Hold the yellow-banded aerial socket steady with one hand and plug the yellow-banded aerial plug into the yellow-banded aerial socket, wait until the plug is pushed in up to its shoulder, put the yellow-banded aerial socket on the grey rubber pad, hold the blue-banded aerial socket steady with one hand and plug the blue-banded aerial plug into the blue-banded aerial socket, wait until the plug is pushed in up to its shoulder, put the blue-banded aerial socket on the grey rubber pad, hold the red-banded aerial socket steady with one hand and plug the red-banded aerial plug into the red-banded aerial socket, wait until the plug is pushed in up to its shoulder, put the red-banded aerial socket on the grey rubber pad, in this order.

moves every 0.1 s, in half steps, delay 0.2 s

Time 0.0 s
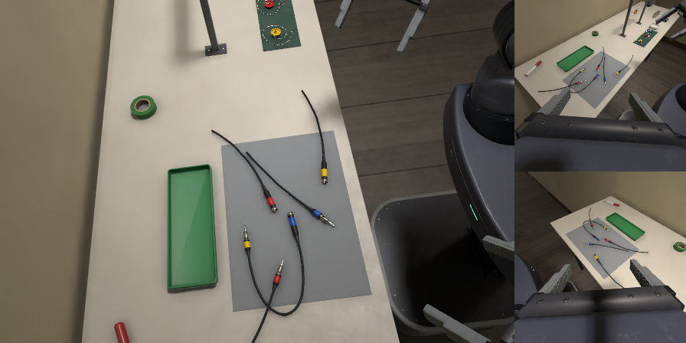C562 R537636386456561434414492550110e632564415 L549627277444560557573502568110e648563275

hold
R498506496500498500500 L490506504500502500500
R494516490500496500494 L474516510500506500494
R486528480500492498500 L452530516500510500500
R482540472500488498489 L434542522498514498489
R478546468500486498500 L422548526498516498500
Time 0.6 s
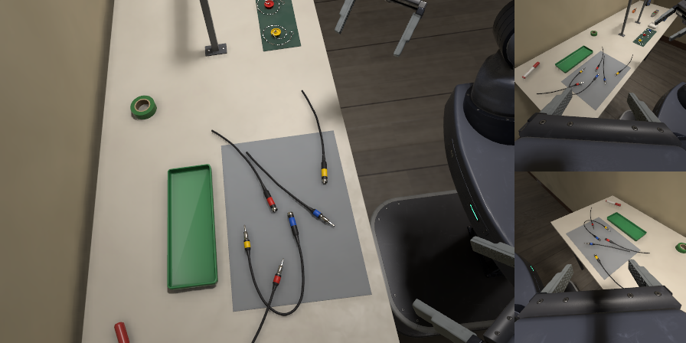C562 R536638384457561434413492549104e629564416 L545629279446560559575502566104e645563272

R478548470500488498489 L420550528500516500489
R480548468500486498500 L420550530500516500500
R482548468502486498489 L424550528498516500489
R482546470502486498500 L426550528498516500500
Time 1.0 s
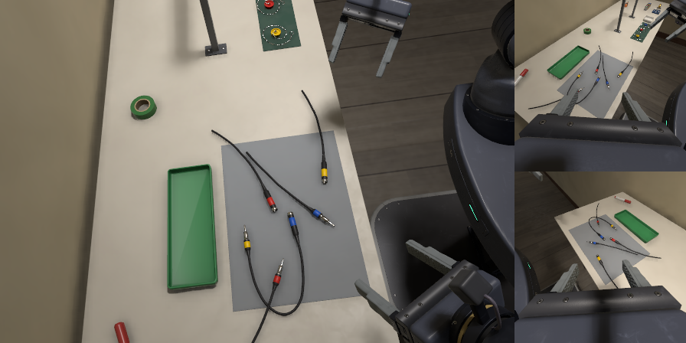C562 R531649378465562430408494540082e615563419 L528640284455561565583502556082e625564261

R480548470500486498489 L424552528498516500489
R482548468500486498500 L424552528500516500500
R482548470500488498489 L426554528500514500489
R484546470500488498500 L430554530498514500500
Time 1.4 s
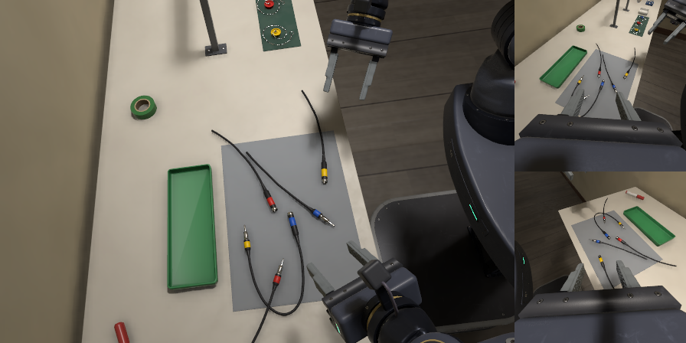C562 R526659371475563427404496529060e598565421 L512651291464562569589502545059e602570254

R486548472500486498489 L430554530498516500489
R486550470500486498500 L428558530498516500500
R484550470500488498497 L432560530500516498497
R488550472500486498500 L436562530500516498500
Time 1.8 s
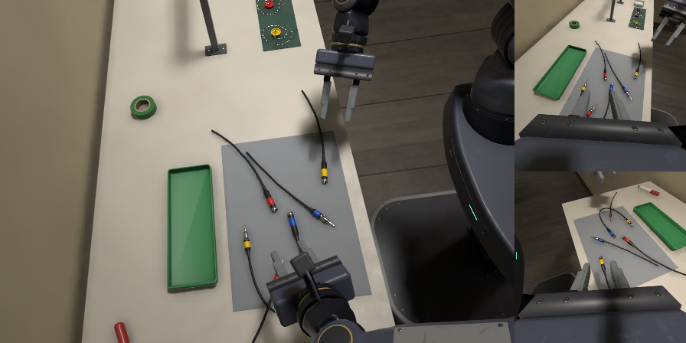C562 R523670364483564425402497520037e582570421 L495663297473563573594501534037e580582253

R490550472500486498500 L440564530498516500500
R492550474500488498500 L448566532498514500500
R494546476502488500500 L460566532498512500500
R498538482502490500500 L474556526500510500500
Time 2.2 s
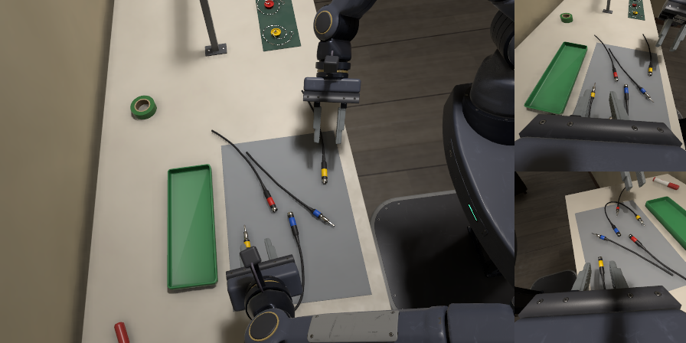C562 R519681358492564423400499510034e567578420 L481677304483564575598500522034e561598257

R502528486500494500500 L486544518500508502500
R502516494500496500500 L496526510500506502500
hold
R502500500500500500500
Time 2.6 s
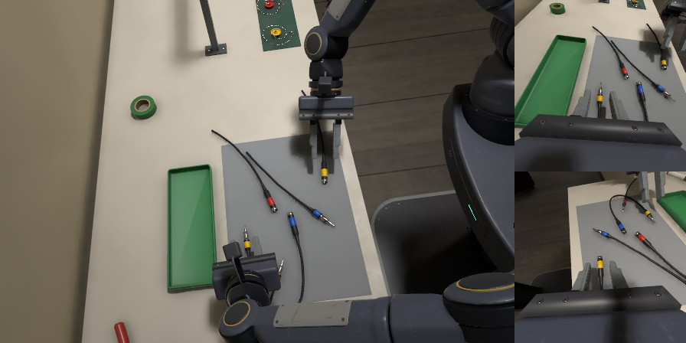C562 R519689354497564423400500503034e558585418 L476689308489564576599500515034e552611261

hold
L500498500
hold
hold
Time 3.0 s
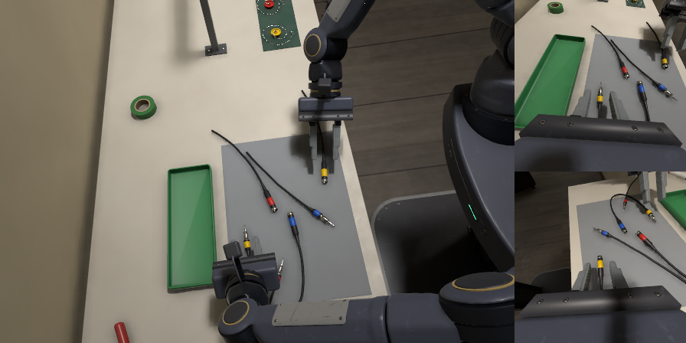C562 R519689354498564423400500503034e557585418 L476689309489564576599500514034e551613262

R504498500
hold
hold
L504500502
R500510492 L506510508508500500500
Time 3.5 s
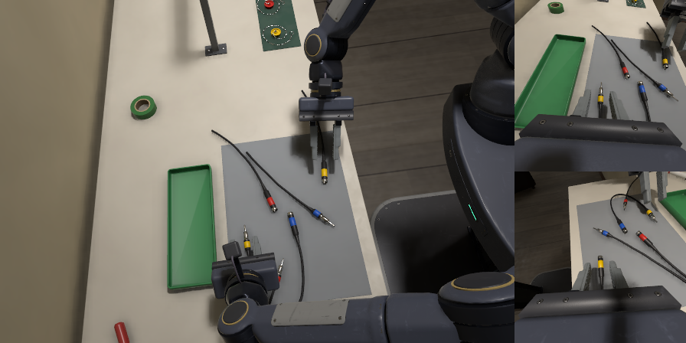C562 R519689354498564423400500503034e558585418 L476689309489564576599500514034e551613262

R500522484 L506522514514500502500
R500530486 L504530510514500502500
R502530494 L504528504508498502500
R504524498 L504522502504500502500
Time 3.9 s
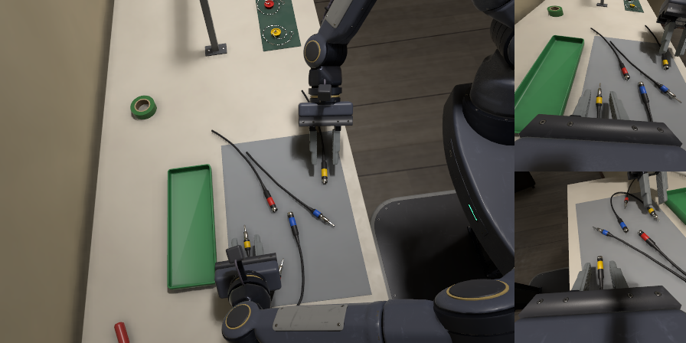C562 R519693352498564423400500503034e555587418 L476693311489559580599500514034e550616260

R502514500 L502514502
R502506500 L502506500
hold
hold
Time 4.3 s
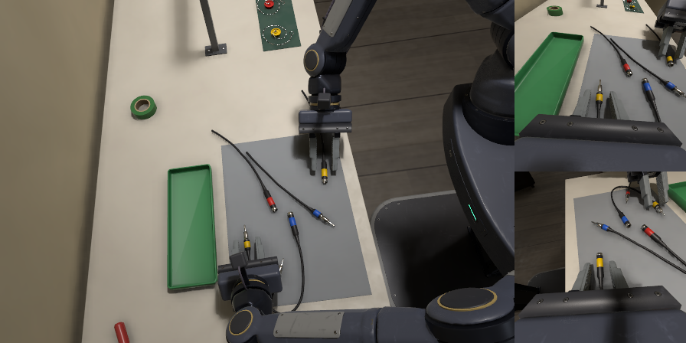C562 R519697351498564423400500503034e552591419 L476697311488557582599500514034e549621259

R500498502500500500466 L502498500500500500466
hold
hold
hold
hold
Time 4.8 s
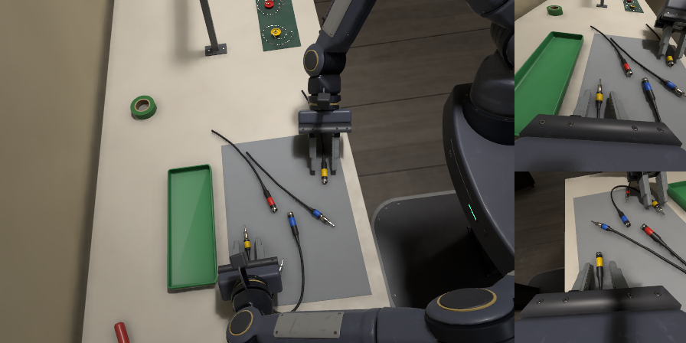C562 R519697352498564423400500503034e552591419 L477697311488557582599500514027e549621259

hold
hold
hold
hold
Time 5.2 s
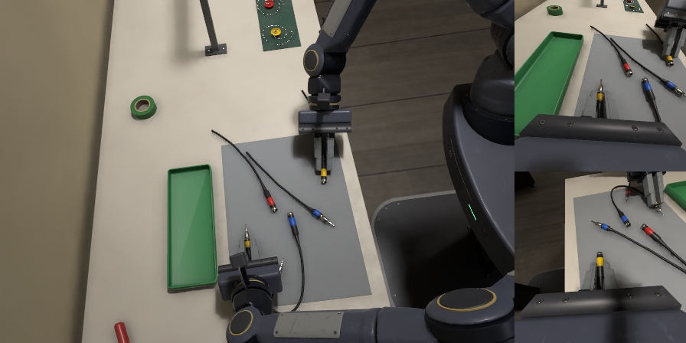C562 R519697352498564423400500503012e552591419 L477697311488557582599500514012e549621259

hold
hold
hold
L504496500
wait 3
R500482498 L502494500
R496464494 L502488500
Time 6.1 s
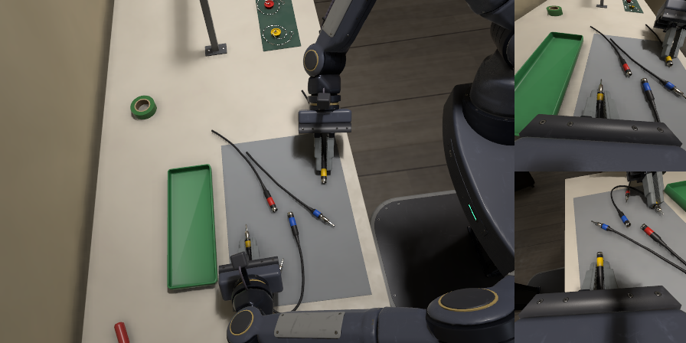C562 R519697352498564423400500503012e552591419 L477697311488557582599500514012e550620259

R480448482500496500500 L504480498
R460440470500494500500 L504476494
R442448458500494500500 L504476486
R434464452500494500500 L504480482500502500500
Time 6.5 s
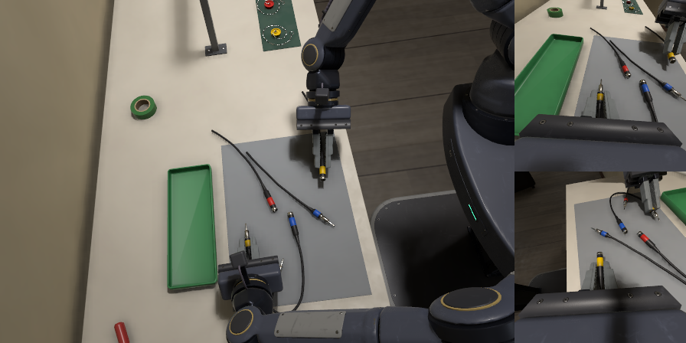C562 R516691350498564423400500502012e555587416 L477695311488557582599500514012e550619259

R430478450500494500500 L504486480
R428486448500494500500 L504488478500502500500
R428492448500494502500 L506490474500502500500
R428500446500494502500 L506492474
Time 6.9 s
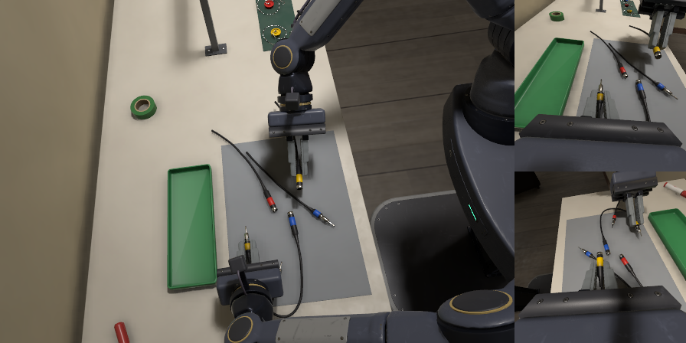C562 R502683340503564424400500497012e551588407 L477691308489557582599500514012e551617257

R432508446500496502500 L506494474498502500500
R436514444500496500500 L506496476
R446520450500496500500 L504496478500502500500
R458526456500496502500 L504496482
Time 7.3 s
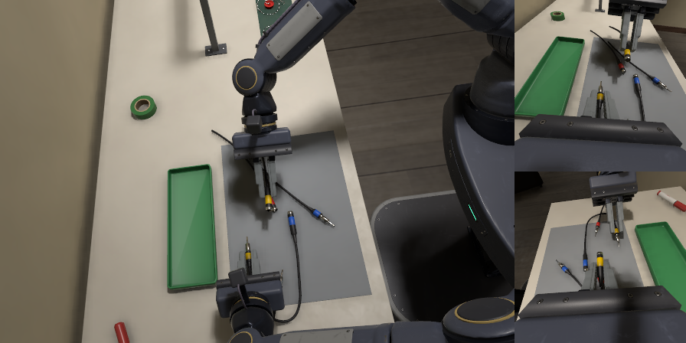C562 R486683329506565424400500492012e542598396 L478690302490557581599500512011e552616256

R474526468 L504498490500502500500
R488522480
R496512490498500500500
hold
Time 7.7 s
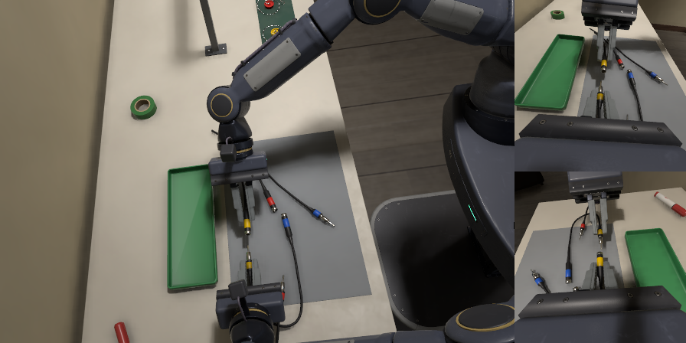C562 R477688319508565425401500489012e536610387 L478689298491557582599500511011e553617254

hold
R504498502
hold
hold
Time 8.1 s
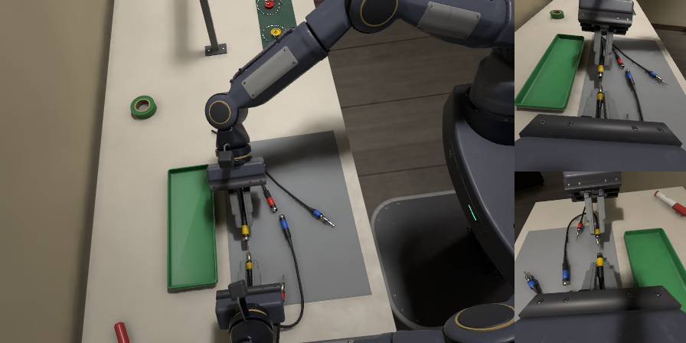C562 R476690317509564424401500489012e535612386 L478689298491557582599500511011e553617254

hold
hold
hold
hold
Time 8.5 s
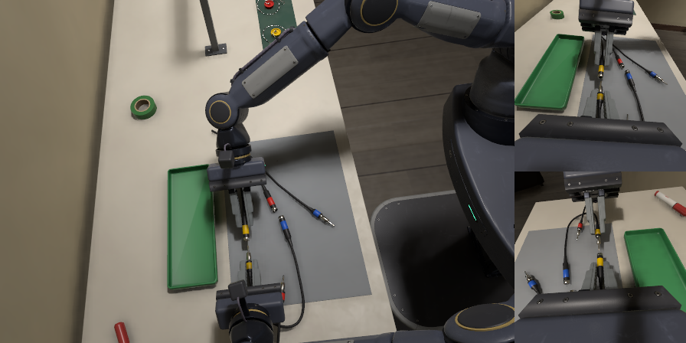C562 R476690318509564424401500489012e535612386 L478689298491557582599500511011e553617254

hold
hold
hold
hold
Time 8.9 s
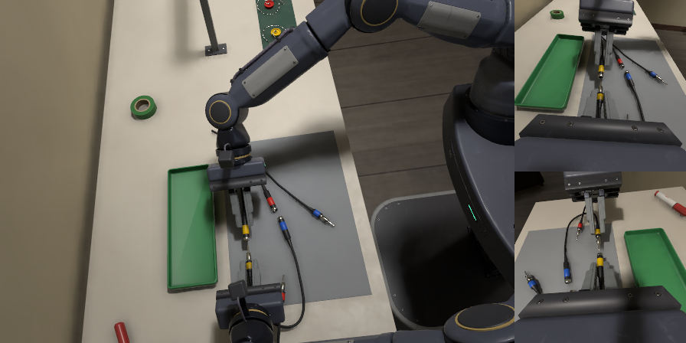C562 R476690318509564424401500489012e535612386 L478689298491557582599500511011e553617254

R502498502496500500500 L502498500508500500500
R502498504490500500500 L502498498514500502500
R502498504486500498500 L502500496520500502500
R500498504484498498500 L504500498522500502500
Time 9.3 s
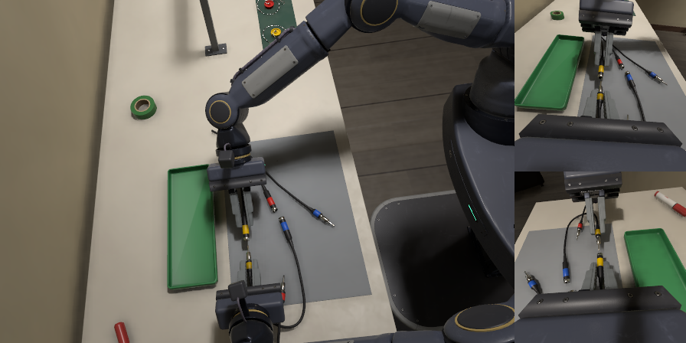C562 R476690318509564423401500489012e535612387 L478689298491555583599500511011e553618254

R500498502486498498500 L502498500520498502500
R502496500488500498500 L502498504516498502500
L502496504510500502500
R502498500
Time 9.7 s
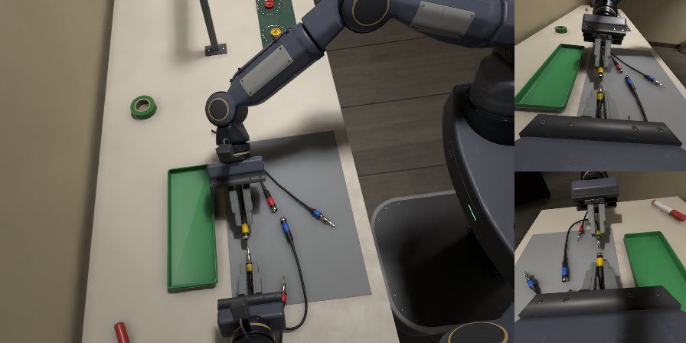C562 R476690318510555417401500488012e533616390 L478690297490542590599500512011e553625250

hold
hold
hold
hold
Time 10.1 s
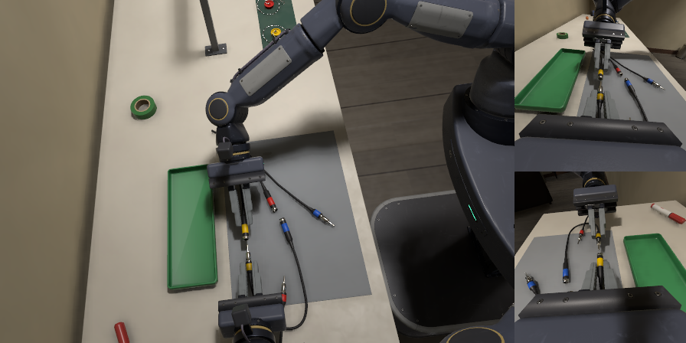C562 R476690318510553416401500488012e533617391 L478689298489538592599500512011e553627249

hold
L504500502
hold
L502498502
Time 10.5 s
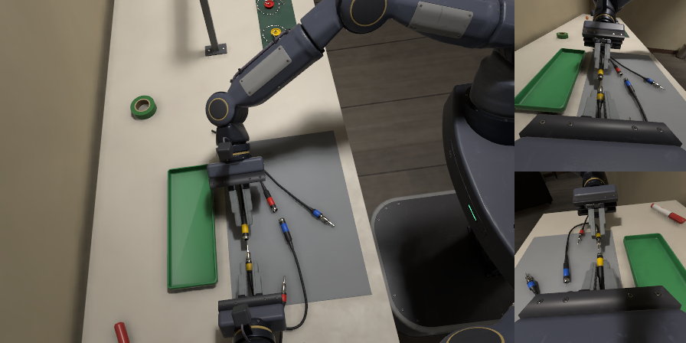C562 R476690318510553416401500488012e533617391 L478689298489538592599500512011e553627249

hold
hold
L500498510
L496498520
L496498522
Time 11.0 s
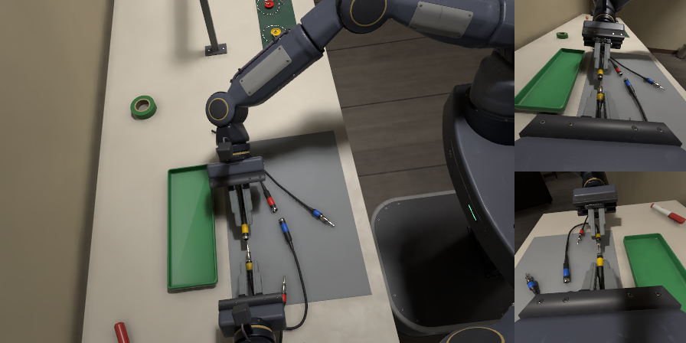C562 R476690318510553416401500488012e533617391 L479690298489538592599500512011e553627249

L498498518
hold
hold
hold
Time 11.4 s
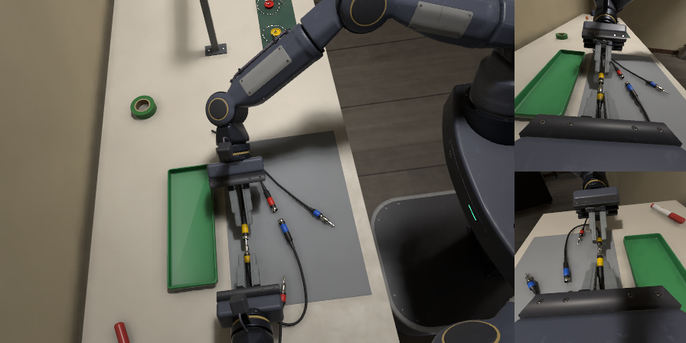C562 R476690318510553416401500488012e533617391 L477690301489538592599500512011e552627251

hold
hold
L504498506
L504498510
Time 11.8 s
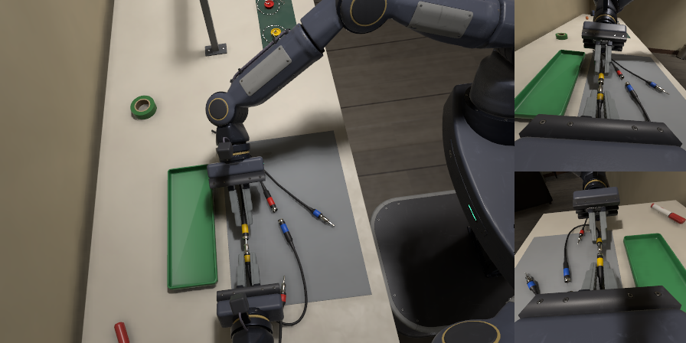C562 R476690318510553416401500488012e533617391 L477690302489538592599500512011e552627251

R504498500 L502498512
R504500498 L500498510
R502498496 L500498514
R502498494 L500498516
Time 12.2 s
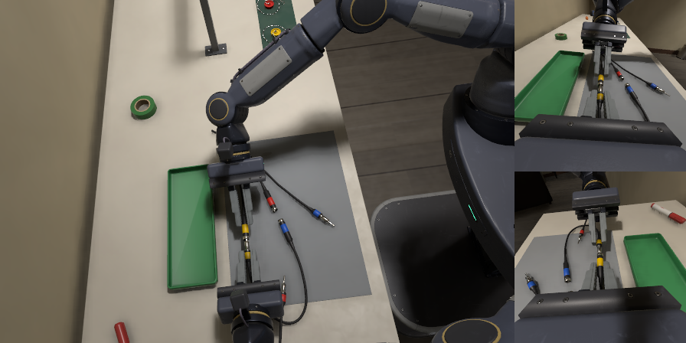C562 R476690318510553416401500488012e533617391 L478690303489538592599500511011e552627251

R504496490 L502498522
R506496486 L502498528
R508496482 L500496538
R508496480496498500500 L500496548
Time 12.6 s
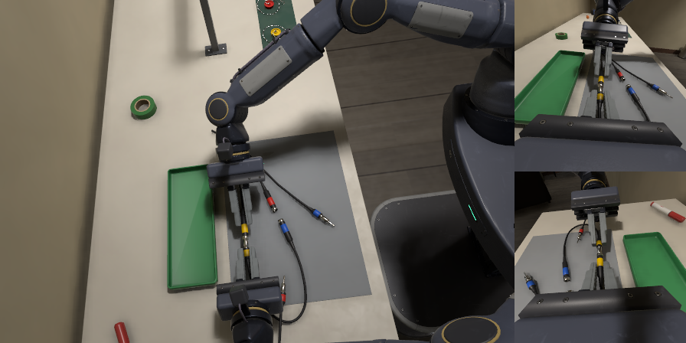C562 R475690318510554416401500489012e533617391 L477690305489539591599500512012e551626252

L500498540
L504496530
R510496482 L506496520
R508496488 L506496514
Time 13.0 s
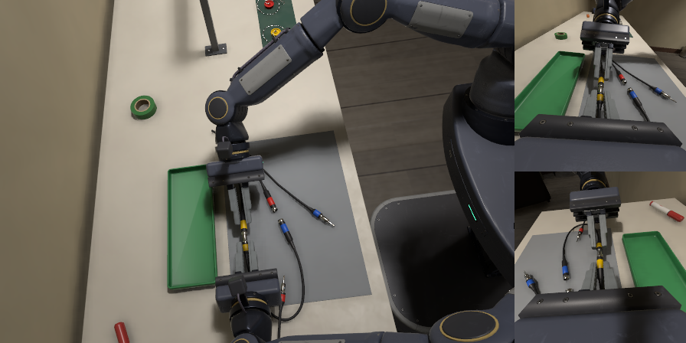C562 R475690319509554417401500489012e533617391 L476690308488540591599500513012e551625253

R508496494 L504498510
R506496498 L504498506
hold
L504498504
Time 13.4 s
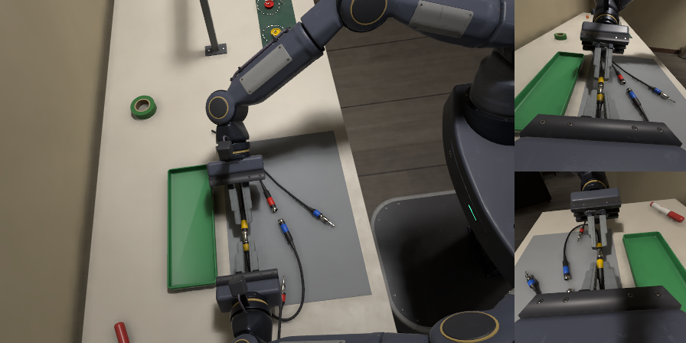C562 R475690319510554416401500489012e533617391 L477690308489539591599500512012e551626253

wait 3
R504498496 L504498494
L506498484
L506500472
R502498500 L506500468
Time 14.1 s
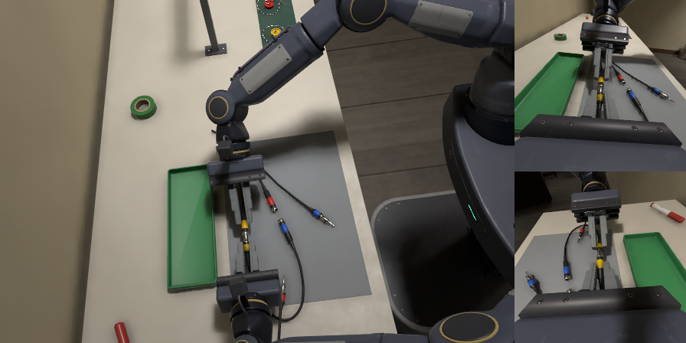C562 R476690319510553416401500488012e533617392 L477690307489539592599500512012e551626253

R502498498 L506500472
L504498476
L504498486
hold
